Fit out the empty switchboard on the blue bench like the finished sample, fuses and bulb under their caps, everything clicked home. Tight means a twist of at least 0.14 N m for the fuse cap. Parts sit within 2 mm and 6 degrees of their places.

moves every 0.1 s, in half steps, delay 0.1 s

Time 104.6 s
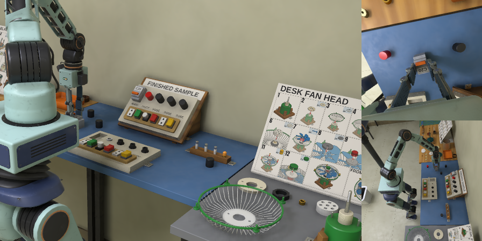C521 R406665687499600500546500589035e381535629

R513444484500470500500
R522440472500450500500
R531450461500438500500
R536466456500436500500
R540480452497438501500
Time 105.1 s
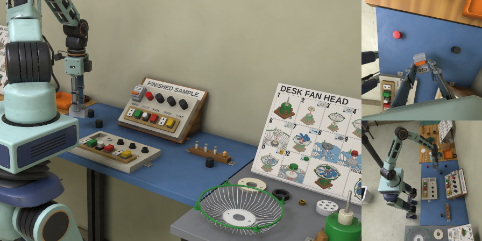C521 R413652679500600502502498600035e389522620

R541488448497438501500
R541494448498438499500
R544498447500436500500e538476477
R544502447498436499500e539480479
R544506447498436499500e543482479
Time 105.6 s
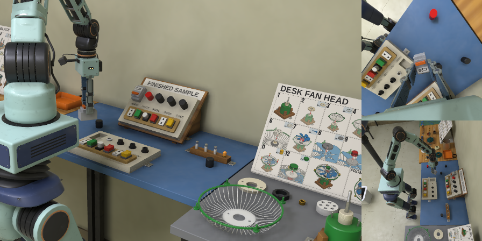C521 R425651665499600501446499584035e401514613

R544514447498438499500e546488484
R541524448500444500500e547494491
R530534460500462500500
R518538477498482499500
R508526490
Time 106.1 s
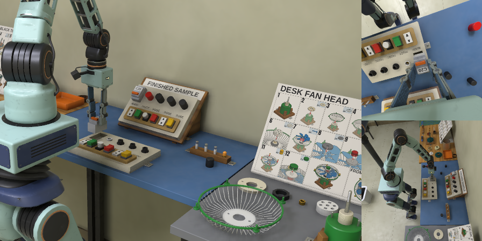C521 R434658654500600500417500555035e411514613

hold
hold
hold
R500506500
R500512500
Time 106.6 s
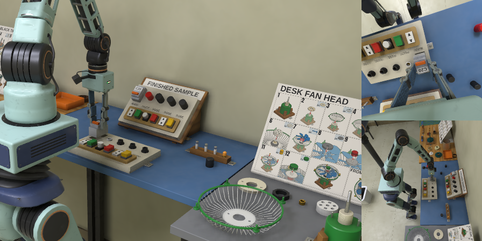C521 R434660653500600500416500555035e412515614

R500514500502500501500
R500514500
R501516498
R500518500
R500518500
